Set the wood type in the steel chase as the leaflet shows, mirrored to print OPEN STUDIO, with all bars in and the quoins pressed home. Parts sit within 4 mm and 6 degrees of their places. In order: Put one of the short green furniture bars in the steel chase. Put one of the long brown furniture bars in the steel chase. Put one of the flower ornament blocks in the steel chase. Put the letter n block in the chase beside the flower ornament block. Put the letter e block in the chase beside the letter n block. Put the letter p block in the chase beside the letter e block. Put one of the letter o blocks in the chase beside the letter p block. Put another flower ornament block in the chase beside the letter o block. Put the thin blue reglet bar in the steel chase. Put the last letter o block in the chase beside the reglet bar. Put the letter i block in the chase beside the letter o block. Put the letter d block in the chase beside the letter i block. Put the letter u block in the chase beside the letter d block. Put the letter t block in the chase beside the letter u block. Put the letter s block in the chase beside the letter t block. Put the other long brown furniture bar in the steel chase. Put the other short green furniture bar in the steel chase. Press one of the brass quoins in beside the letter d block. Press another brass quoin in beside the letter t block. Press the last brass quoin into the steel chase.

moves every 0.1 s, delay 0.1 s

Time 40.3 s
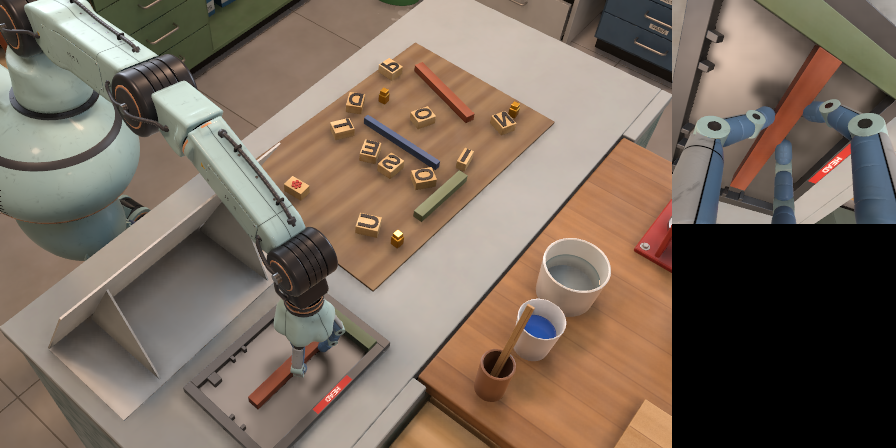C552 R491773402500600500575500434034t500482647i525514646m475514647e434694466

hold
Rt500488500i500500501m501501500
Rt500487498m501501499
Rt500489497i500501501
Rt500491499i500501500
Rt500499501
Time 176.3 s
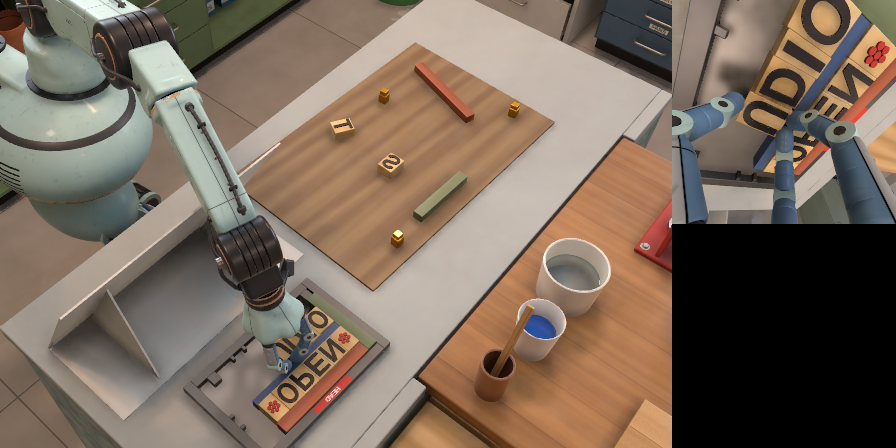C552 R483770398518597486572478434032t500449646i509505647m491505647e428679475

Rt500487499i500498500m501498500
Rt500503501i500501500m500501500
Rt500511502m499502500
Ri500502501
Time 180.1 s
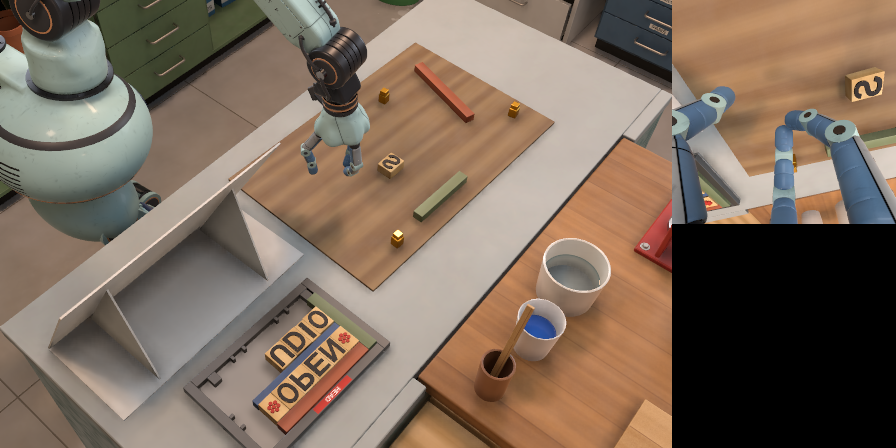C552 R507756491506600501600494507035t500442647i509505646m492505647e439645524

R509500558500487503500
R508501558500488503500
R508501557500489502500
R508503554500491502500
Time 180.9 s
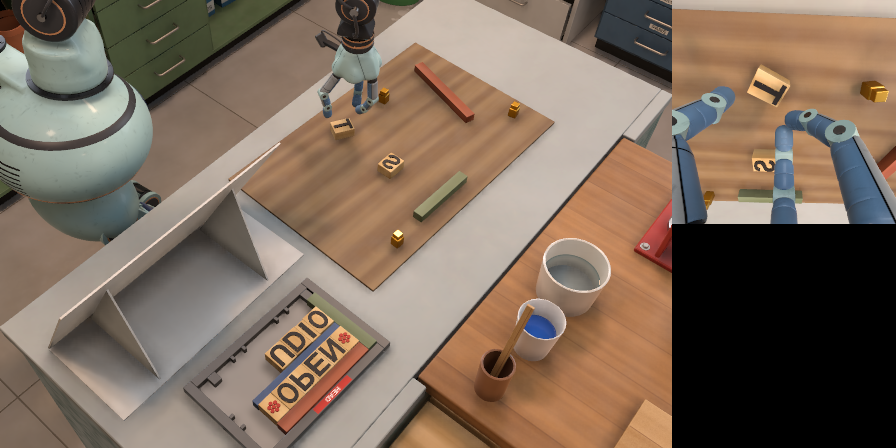C552 R512759533501600500594500533035t500442647i509505646m492505647e443645545

R500500500
hold
R500502500
R500513501500501500500
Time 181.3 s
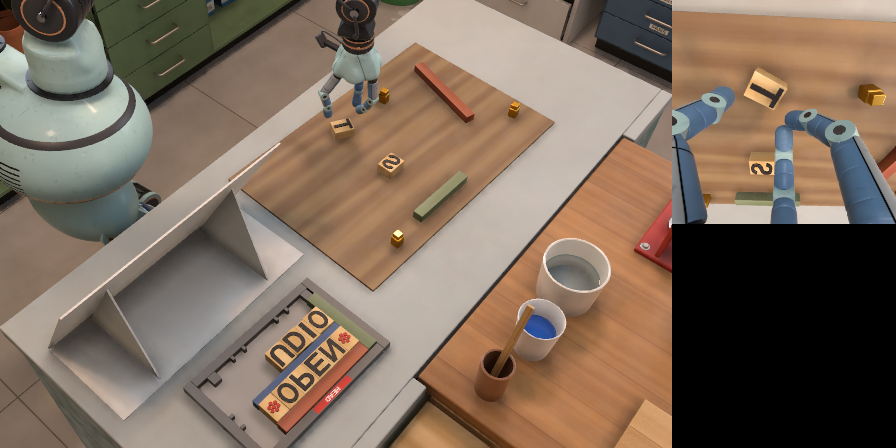C552 R512760533501600500594499533035t500442647i509505646m492505647e443646546

R499525501
R499528501
R500522501
R500512500
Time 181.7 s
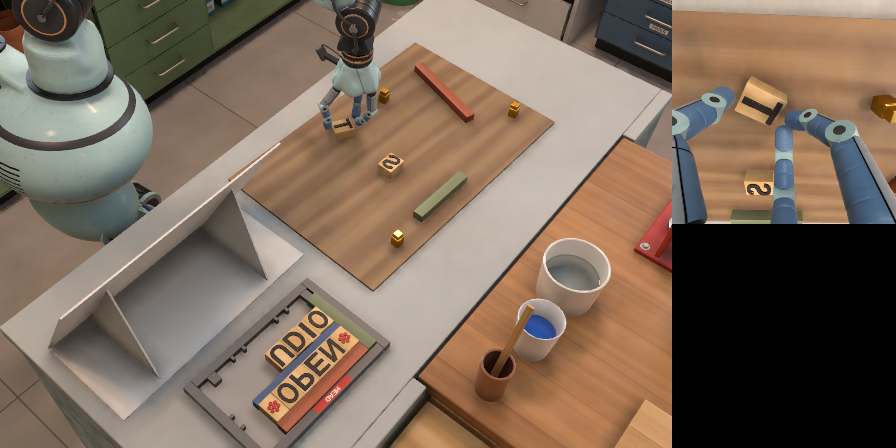C552 R512769534500600500595500532035t500442647i509505646m492505647e446650545

R500503500499500500500
hold
hold
Rt500511500
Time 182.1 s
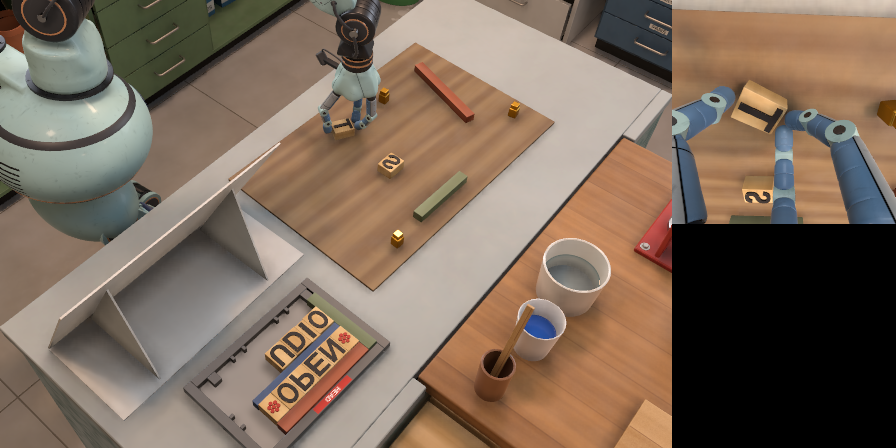C552 R512771534500600499595500532035t500442647i509505646m492505647e448651546

hold
hold
Rt500506499
Rt500508499
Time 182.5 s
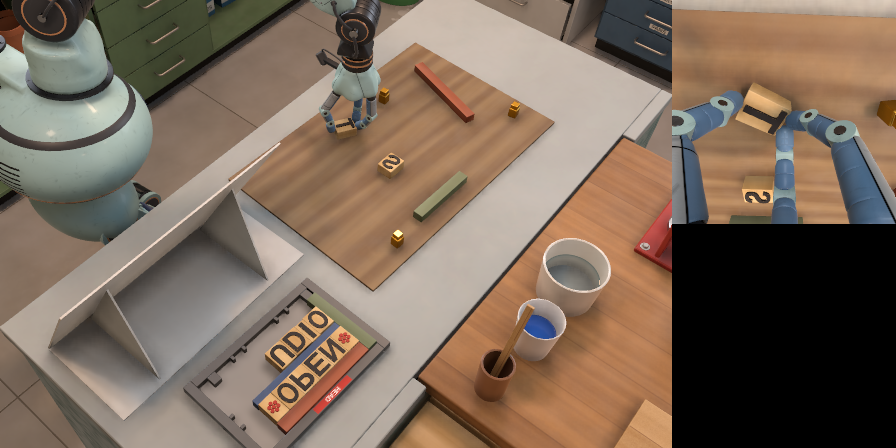C552 R512771534500600499595500532031t500450647i509506646m492506647e448651546

Rt500510498i500498500m499498499
Rt500511498i500497500m499496499
Rt500511499i500495501m499494499
Rt500511499i500493500m500492499
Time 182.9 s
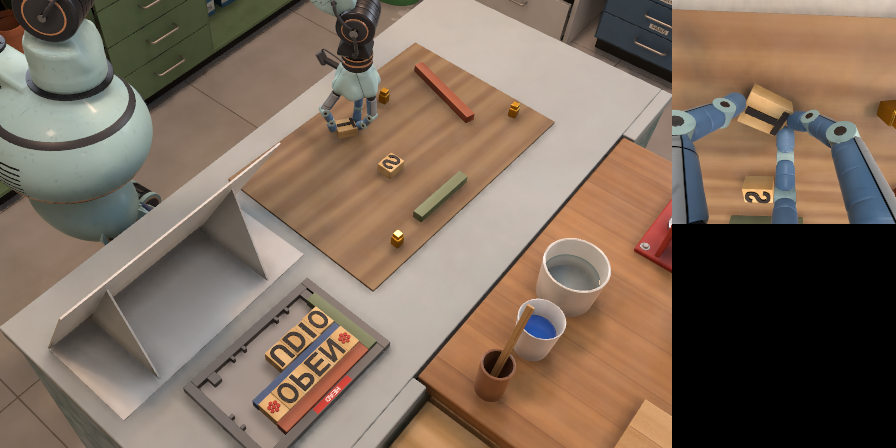C552 R512771534500600499595500532030t500453646i508507647m491507647e448651546

hold
hold
R499483491
R499467480501502500500
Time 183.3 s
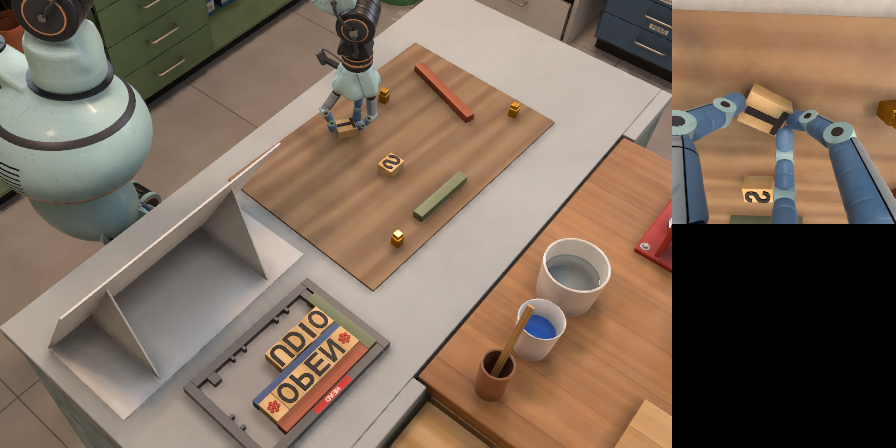C552 R512771533500600499595500533030t500453647i508506648m491506647e448651546

R498469464501505499500
R497482450500507499500
R497492444500509499500
R496496443500511498500
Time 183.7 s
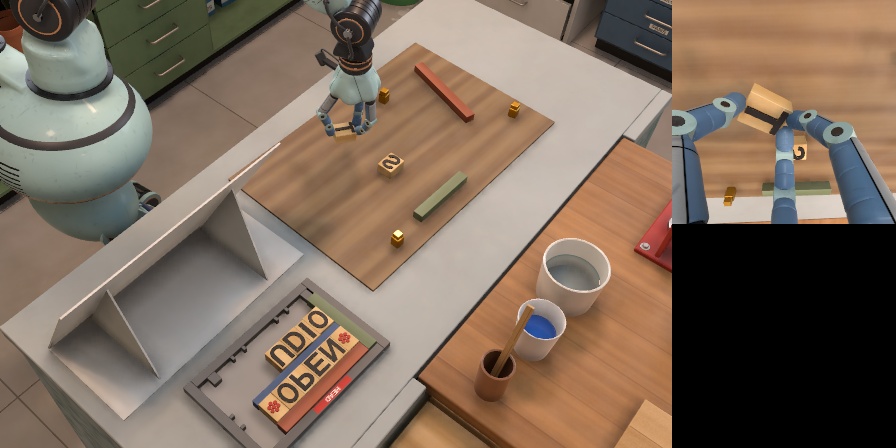C552 R511759516502600500597498525030t500453647i508506648m491506647e443646539

R495498442500512498500
R495498441500513497500
R494500442500513497500
R493500443500514497500
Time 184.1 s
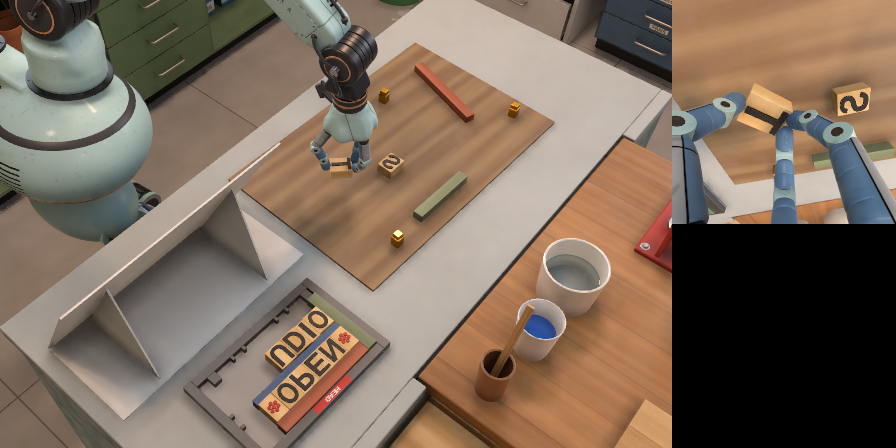C552 R510758490506600501600494506030t500453647i508506648m491506647e442648526

R491501442499515497500
R490500443499515497500
R486499445499515497500
R482499444499515497500
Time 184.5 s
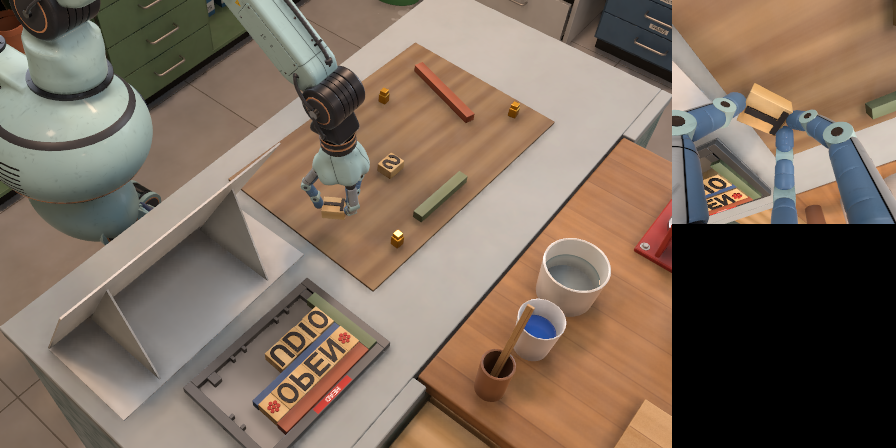C552 R506758465510600499598490484030t500453647i508506648m491506647e441652513

R481499445498515496500
R480500447498515497500
R479499447498515497500
R478499446498514497500
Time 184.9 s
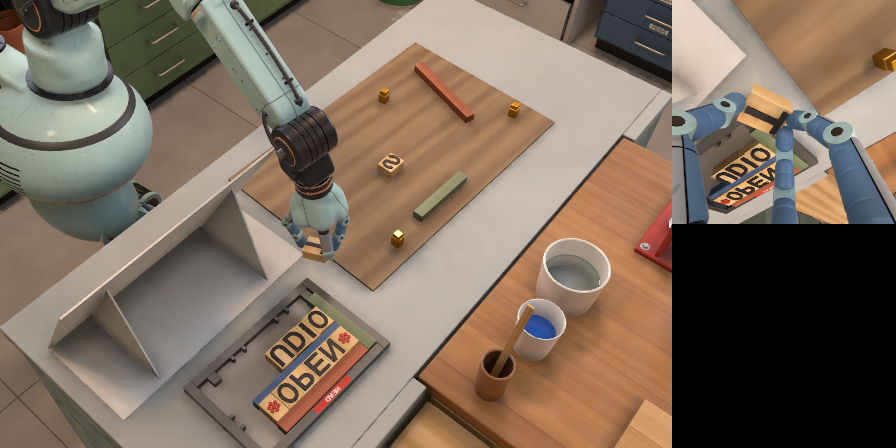C552 R498758441514599495591485462030t500453647i508506648m491506647e436655500

R477499448498513497500
R476500447498513498500
R476500447498512498500
R477501447498511498500
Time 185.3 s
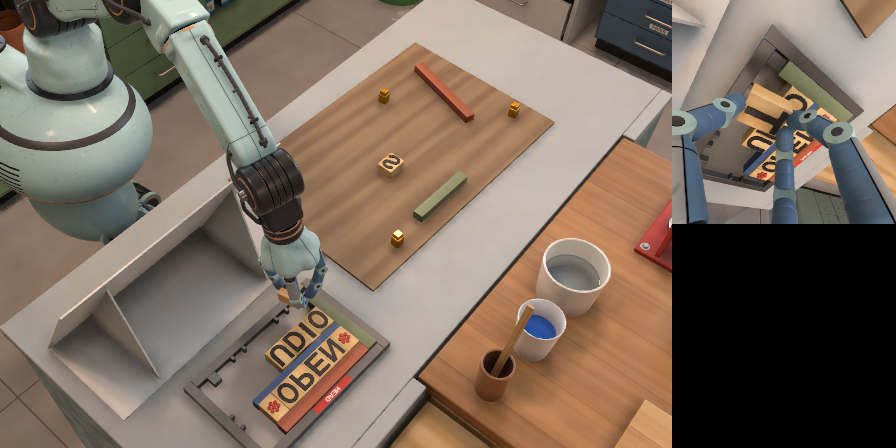C552 R488758417516598490582481445030t500453647i508506648m491506647e431661489

R477503448498509498500
R478505451498508499500
R484511465499505499500
R490516479
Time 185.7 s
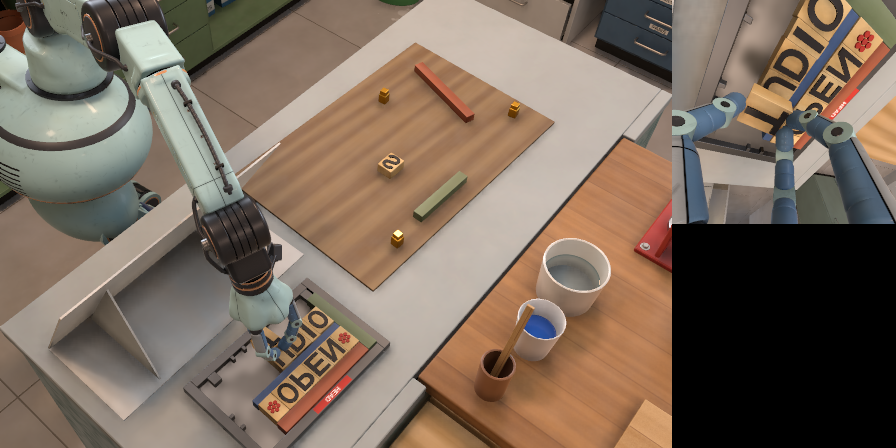C552 R478759395517598486573479435030t500453647i508506648m491506647e425672476

R495512490499501500500
hold
hold
hold
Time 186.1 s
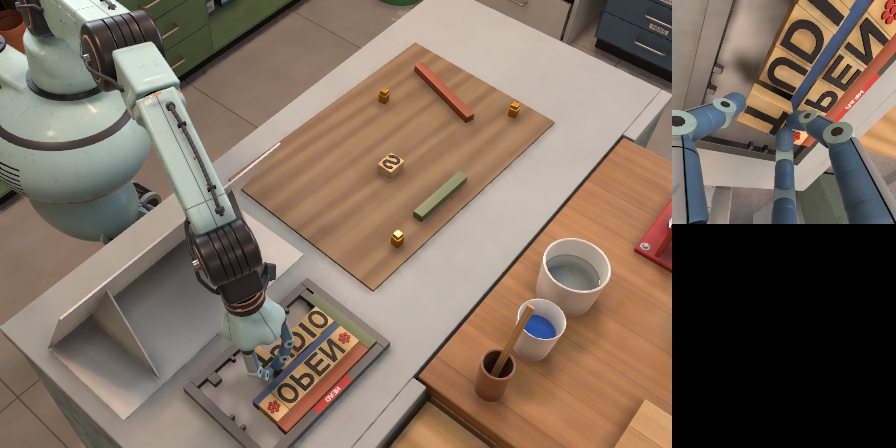C552 R477763391517598486572478435030t500453647i508506648m491506647e424678472

R501505499499499499500
R501510499499499498500
R500512500
R500511500
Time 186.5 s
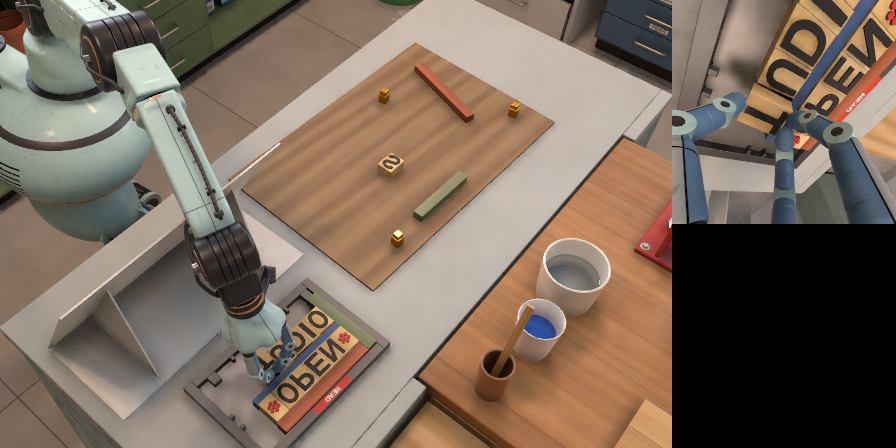C552 R477766391518597485573476435030t500453647i508506648m491506647e424679472

R501508500
R502504501
R503502501
R503501500
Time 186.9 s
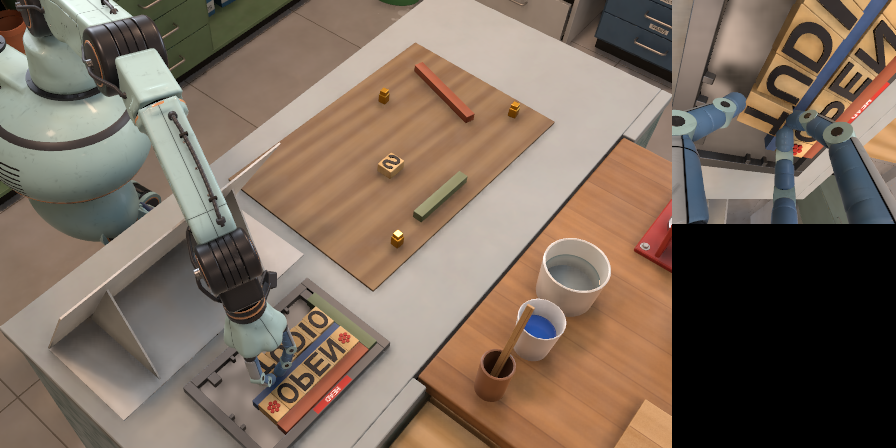C552 R477769391519597485572476435030t500453647i508506648m491506647e424680472

R502501499
hold
hold
hold
Rt500483499i500498497m501498498
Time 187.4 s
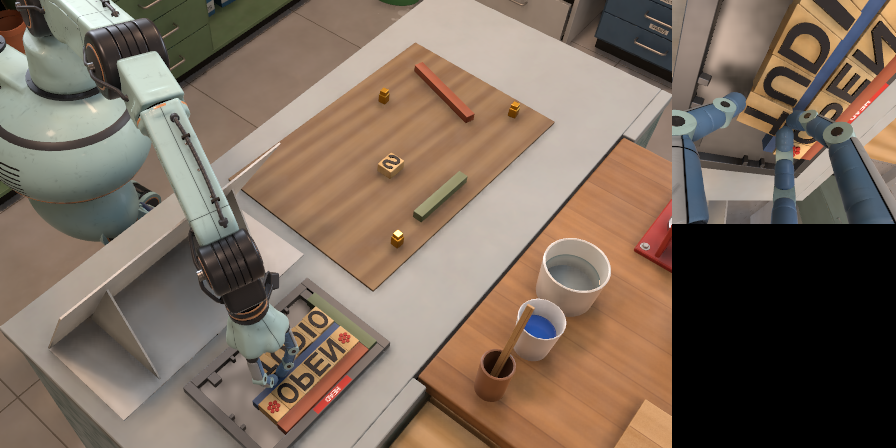C552 R478769391518597485573476435030t500453647i508506648m491506647e425682472

Rt500473497i502498497m502497497
Rt500470495i504498497
Rt500489499i501500500m501500500
Rt500506501i499501501m499501501
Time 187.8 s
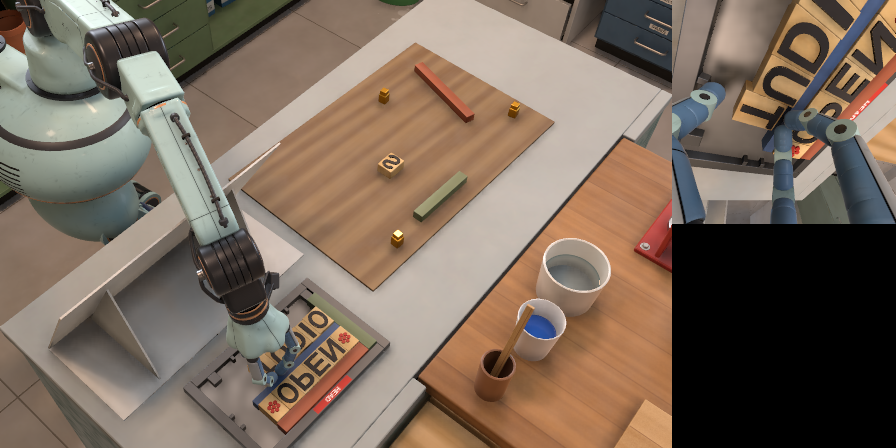C552 R478769391519597485572476435041t500432645i510504645m493503645e425682472

Rt500517503m499502502
Rt500525502
Rt500510501i499500501
Rt500498499
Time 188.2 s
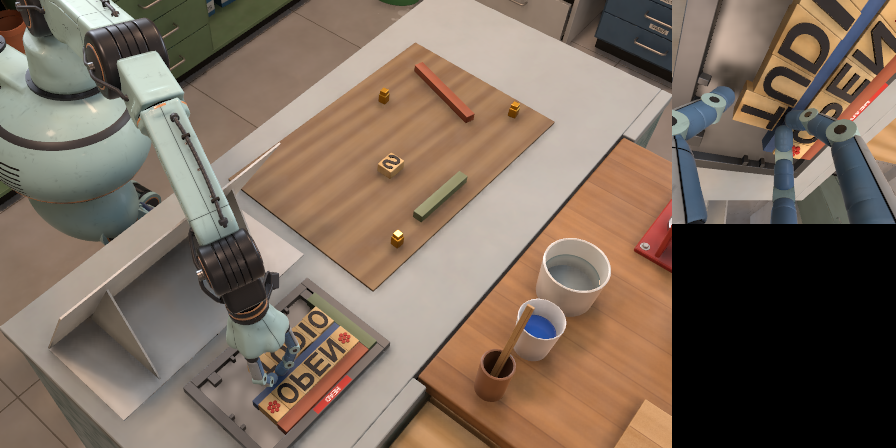C552 R478769391518597485573476435033t500446647i509505646m492505646e425682472

Rt500487499
Rt500491499
Rt500497500
hold
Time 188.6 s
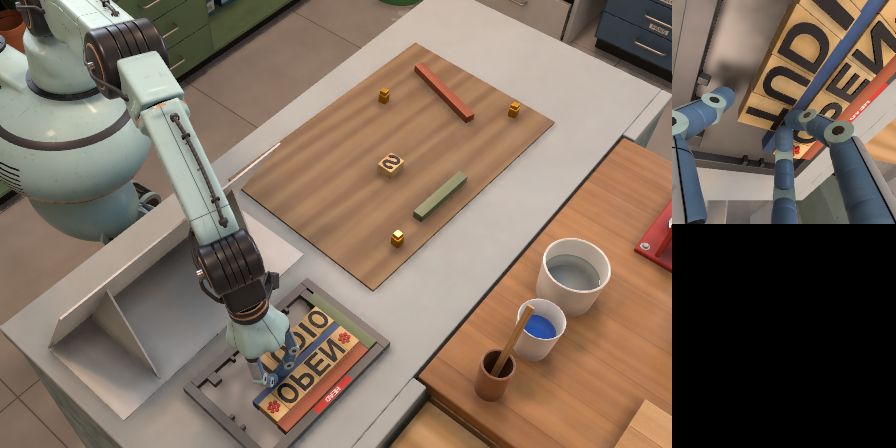C552 R478769391519597485573476435037t500441647i508505647m492505647e425682472

R501498499
R502497498501500500500
R504498497
R505500496
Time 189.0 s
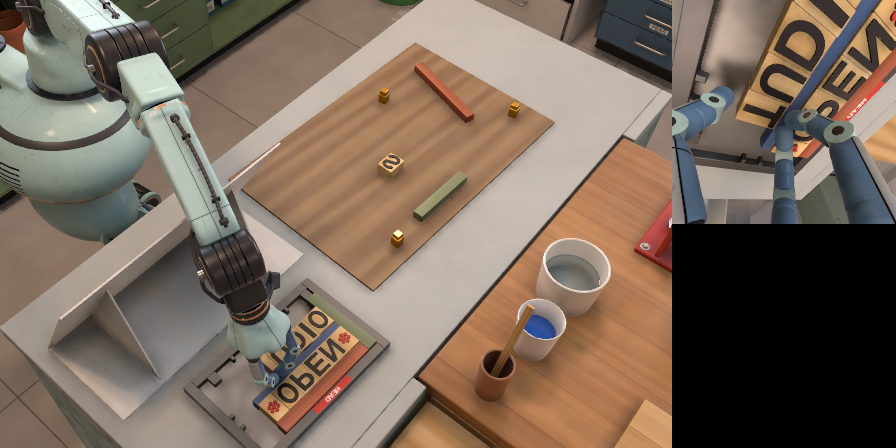C552 R479768391518597486572477435036t500442647i508505647m492505647e425683471

hold
R501500499
hold
hold
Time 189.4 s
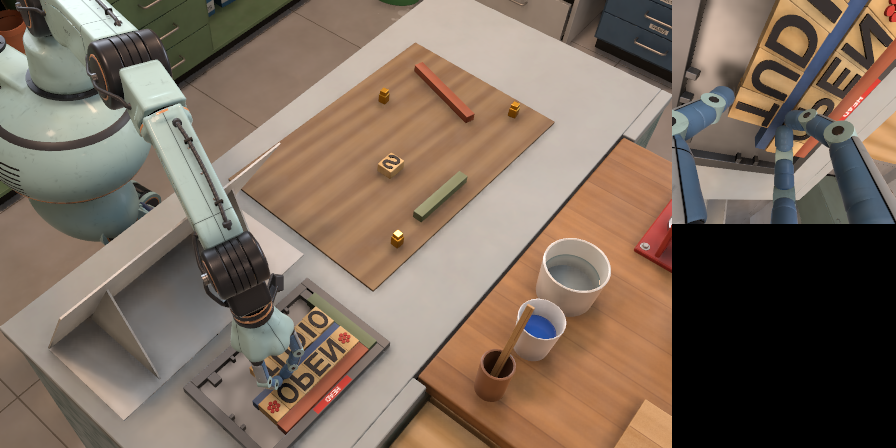C552 R480768390518597486573477435036t500442647i508505647m492505647e425686470

hold
R498498501
R497496502
R497493502
R499489503500501500500
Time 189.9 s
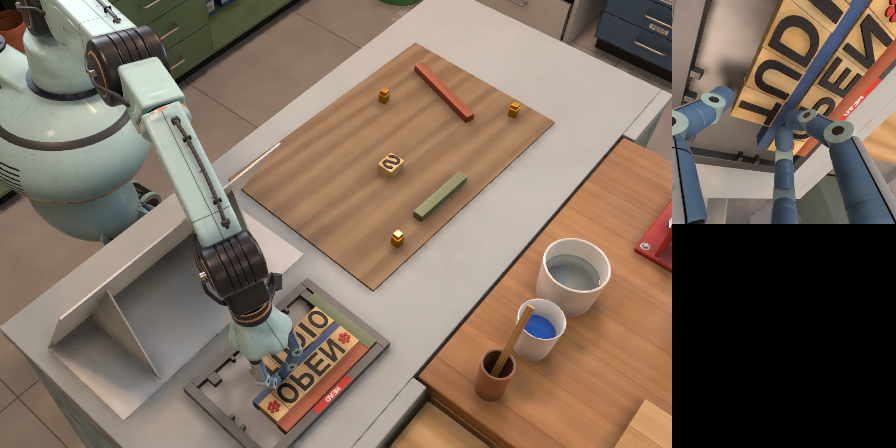C552 R479768390519597486572477435036t500442647i508505647m492505647e425684471

R506479513500504500500
R512472527500507501500
R518478542501512502500
R523488552502518502500
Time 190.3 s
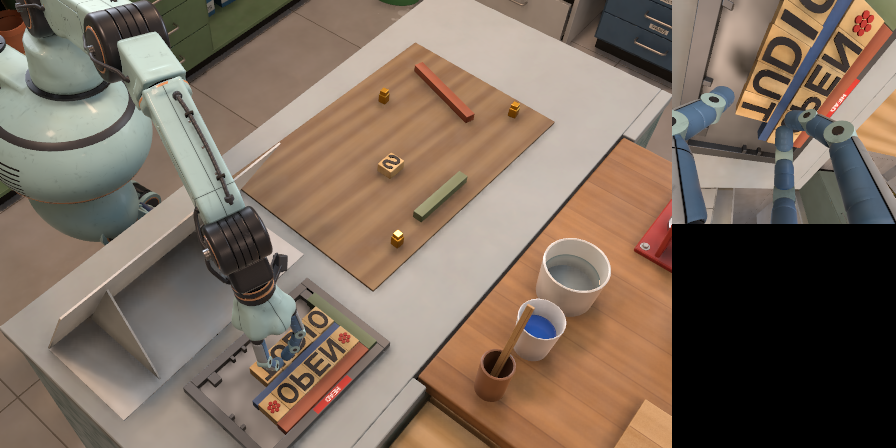C552 R481760396518597484569476431036t500442647i508505647m492505647e426674476

R525495556503522502500
R525497556504523502500
R525498555504525502500
R525499555504527502500
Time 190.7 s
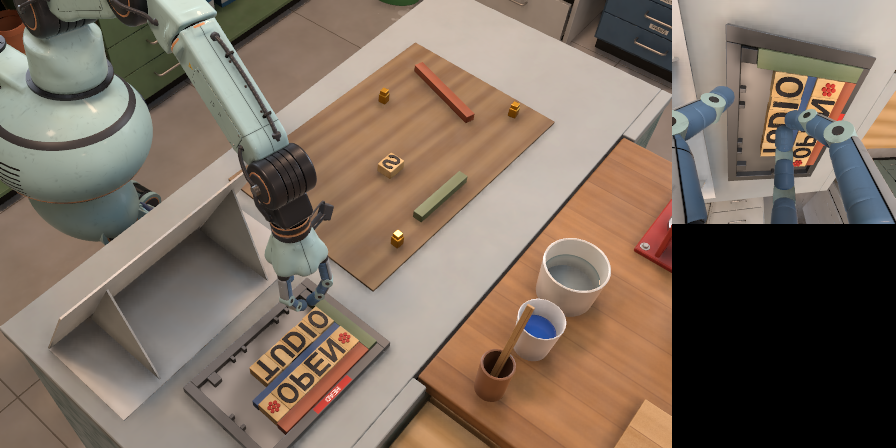C552 R491756420510598484545481413036t500442647i508505647m492505647e433661491

R524499555505529501500
R524499555505529501500
R525499555505529501500
R525500556505530500500
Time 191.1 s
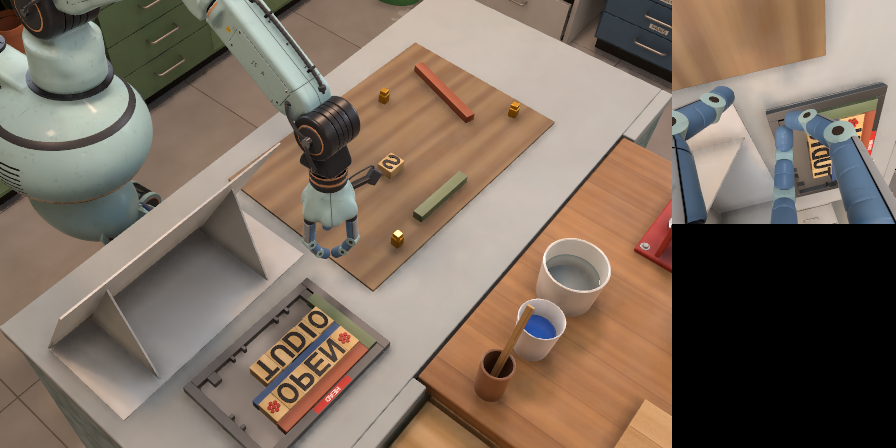C552 R501755444502599487505487401036t500442647i508505647m492505647e440658503

R524500555504529499500
R525500556504527499500
R525500557504525498500
R524500555504523498500
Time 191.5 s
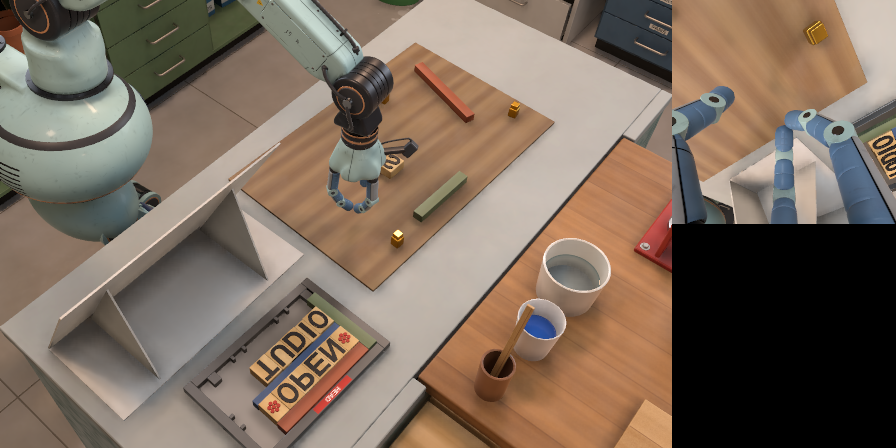C552 R512756470498600494463493407036t500442647i508505647m492505647e446658514

R523501555504521498500
R522504551503517498500
R518509540502510499500
R512513528501505500500
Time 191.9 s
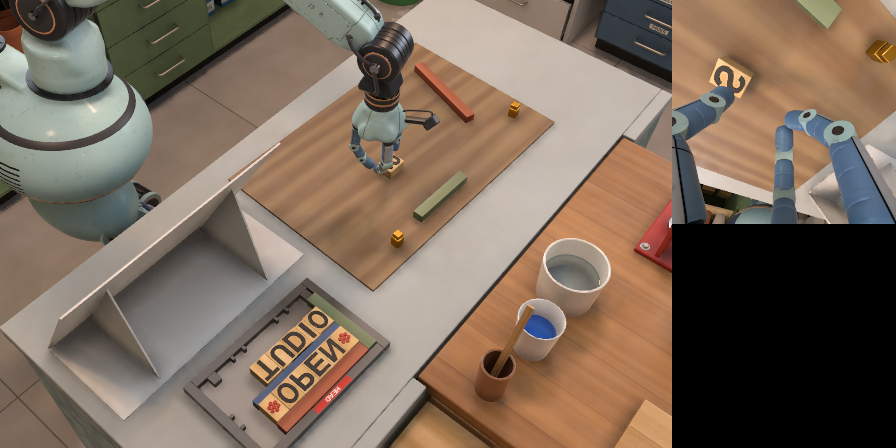C552 R522756494499600499436499423036t500442647i508505647m492505647e450658525

R506510513
R502504504
hold
hold
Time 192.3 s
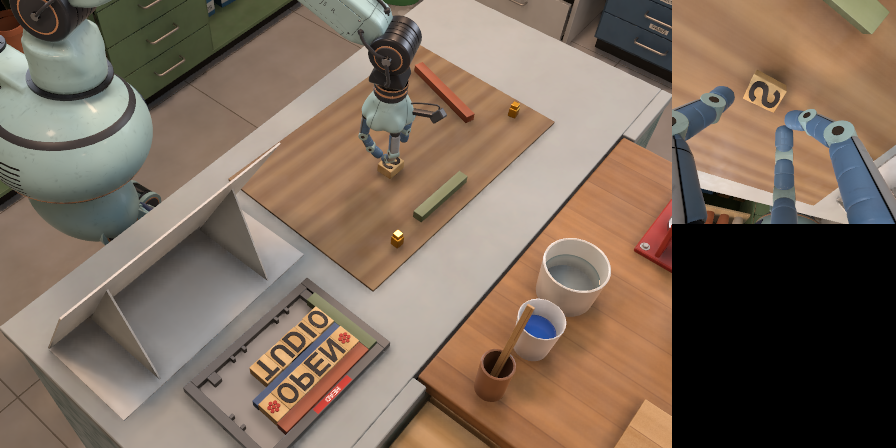C552 R525760501499600500432499426036t500442647i508505647m492505647e452660528

hold
R500513500500499499500
R499525501
R499527501
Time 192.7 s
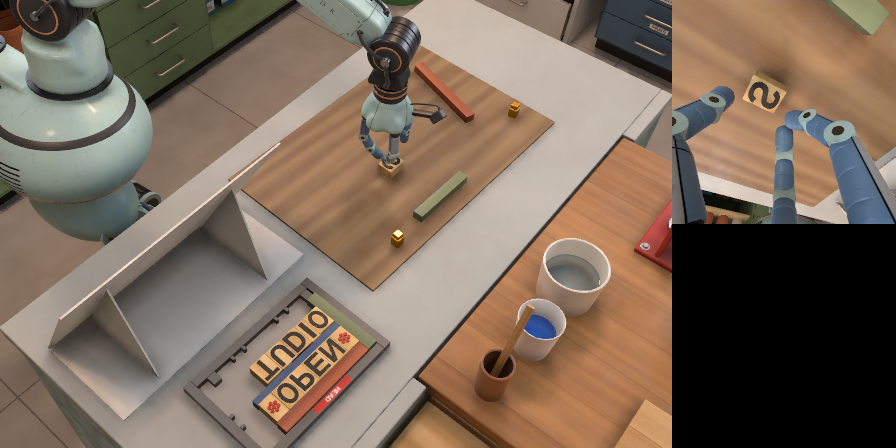C552 R525762501500600500433500426036t500442647i508505647m492505647e452661528

R499521500
R500512500500500499500
hold
hold
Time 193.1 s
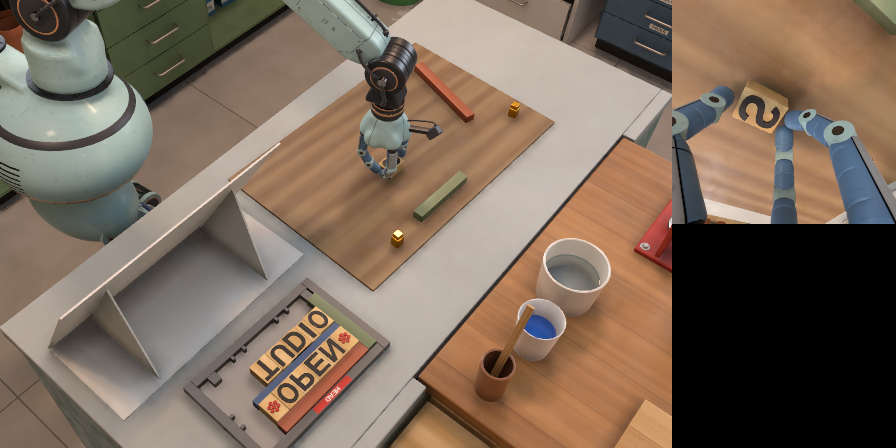C552 R525771501500600500433500426036t500442647i508505647m492505647e454665527

hold
Rt500512500
hold
Rt500509500
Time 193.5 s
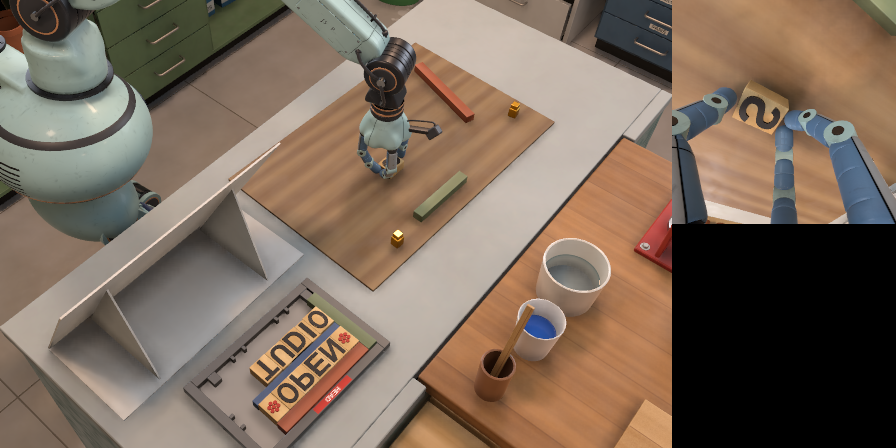C552 R525771502501600500433500426032t500447647i508505647m492505647e454665527

Rt500506500
Rt500508499i501499498m500498499
Rt500510499i501498498m499497499
Rt500511498i501497498m499496499
Rt500511498i500495499m499495499
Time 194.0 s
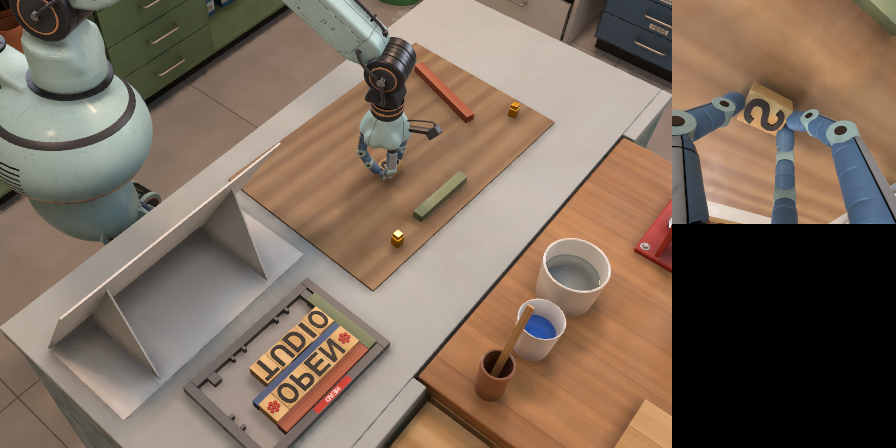C552 R525771502501600500433500426030t500452647i509506646m492506647e454665527

Rt500511498i500494500m499493499
hold
hold
hold
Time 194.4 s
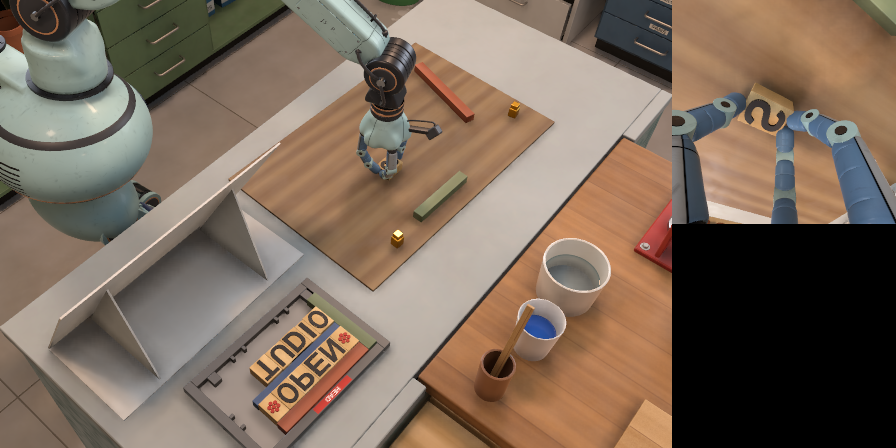C552 R525771502501600500433500426030t500453646i509507647m491506647e454665527

R498482493500499500500
R495467483500496501500
R491469467499488501500
R487482454498480502500
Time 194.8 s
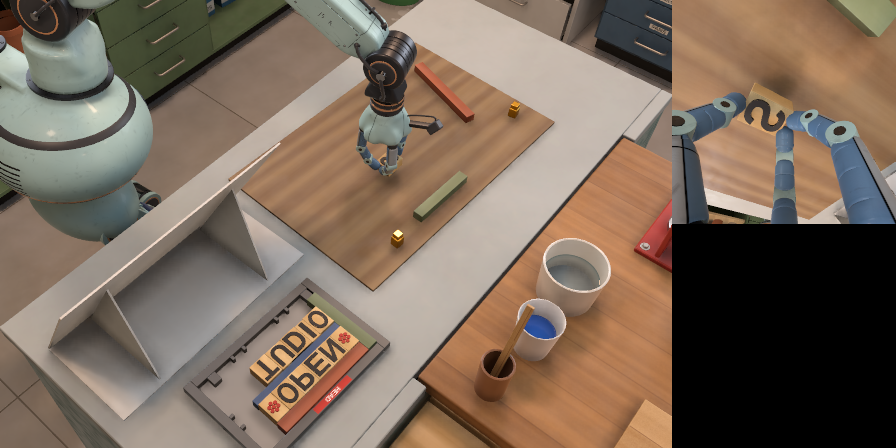C552 R524764498500600500435500424030t500453646i508506647m491506647e452661526

R486491448496473503500
R485496446496468502500
R484499446495466502500
R484499445494464501500
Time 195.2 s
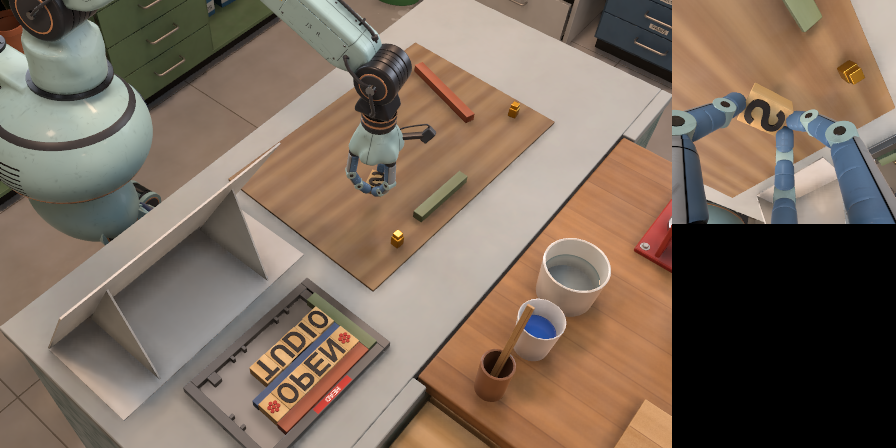C552 R518759476499600495469495405030t500453646i508506647m491506647e449661517

R485500447494462500500
R484500447494462500500
R484501446494463499500
R484501446495465499500
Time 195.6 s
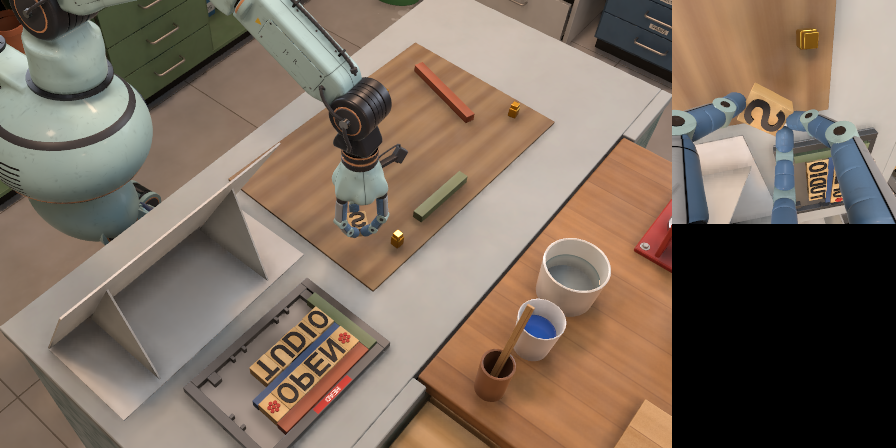C552 R512758452504599487524486404030t500453646i508506647m491506647e445662507

R484500446495468498500
R485501449496473498500
R487501456497479498500
R491501468498487498500
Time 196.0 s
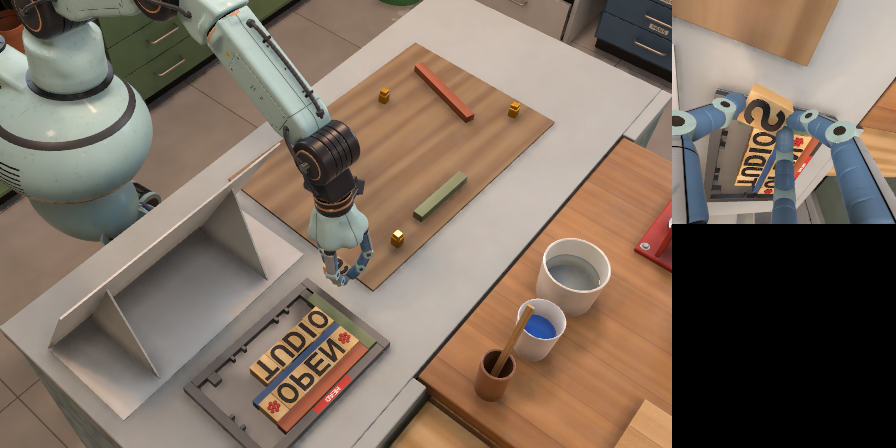C552 R506759428513598484565479427030t500453646i508506647m491506647e439666495

R495500483499494499500
hold
hold
hold
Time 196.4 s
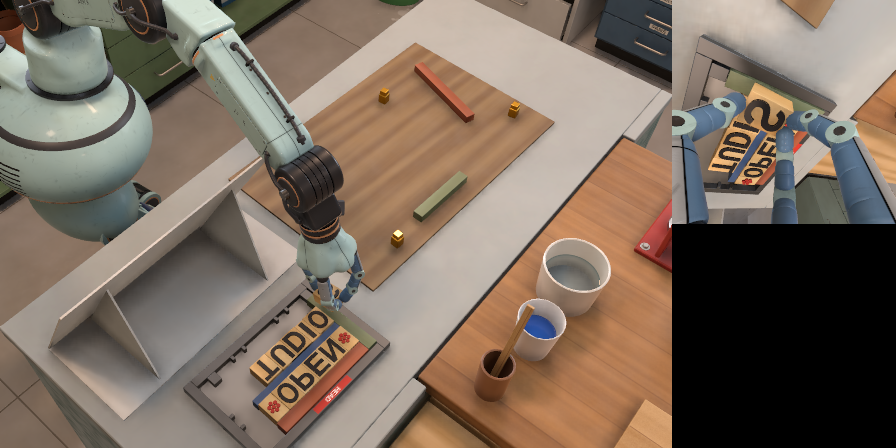C552 R503759420517597485573477435030t500453646i508506647m491506647e437669489

R500500500
B493501500
B479502499
B464503499
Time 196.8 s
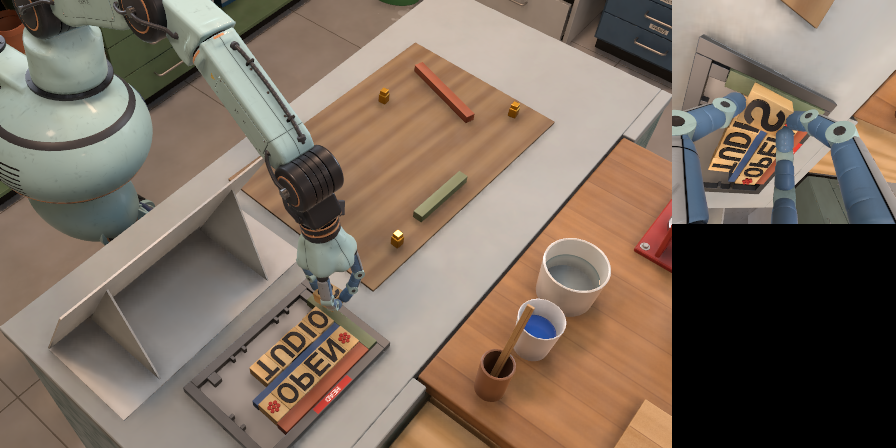C552 R503759419517597485573477435030t500453646i508506647m491506647e436669489

R497500496 B452504499
B445505499
B442506498
B443506498
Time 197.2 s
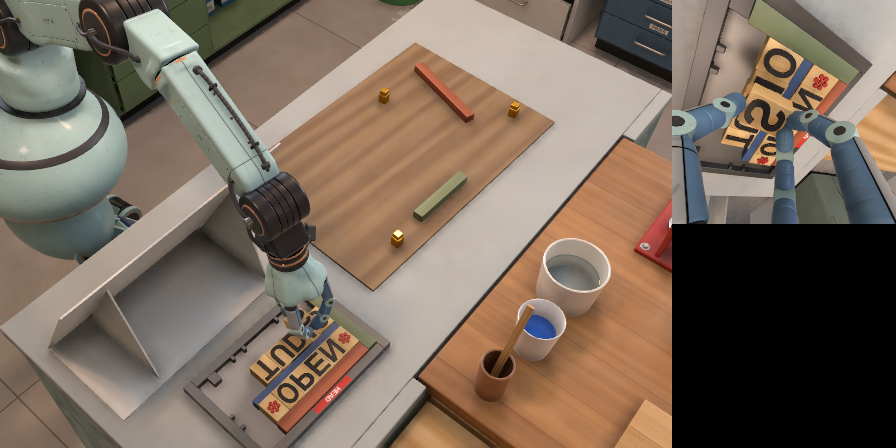C552 R489759404517597485572477435030t500453646i508506647m491506647e424669474

B450505498
B462503499
B475502499
B489501500
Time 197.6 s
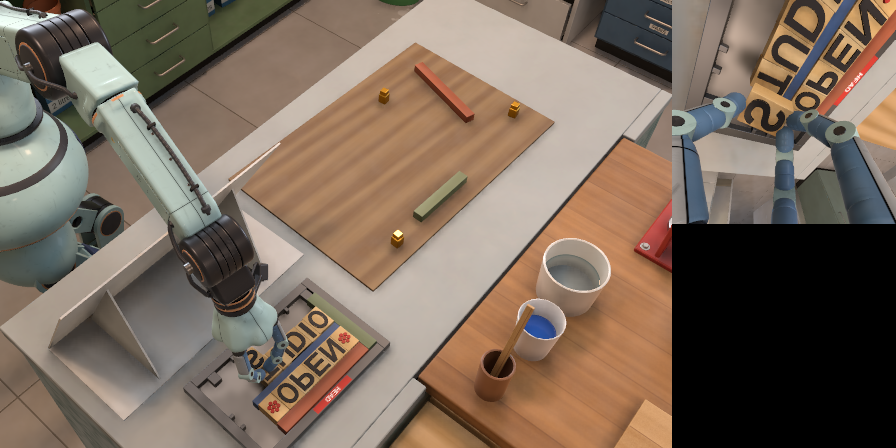C552 R473759387517597485572477434030t500453646i508506647m491506647e408669458

hold
hold
hold
hold
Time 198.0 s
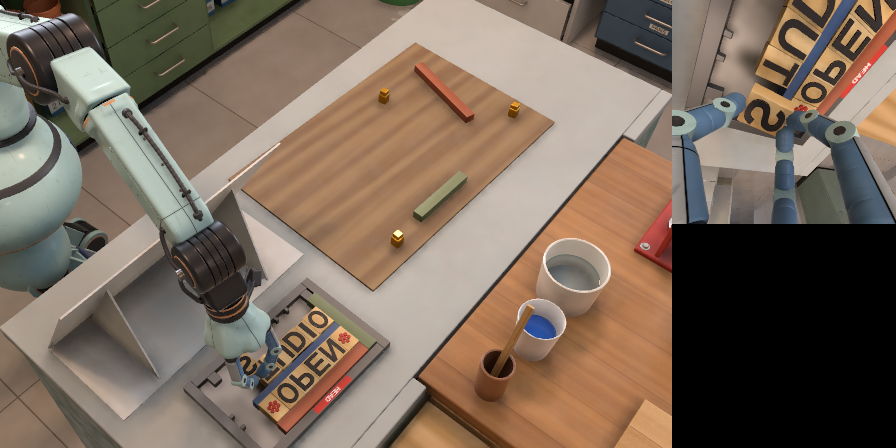C552 R472759386517597485572477435030t500453646i508506647m491506647e406669456

hold
hold
hold
R498508499
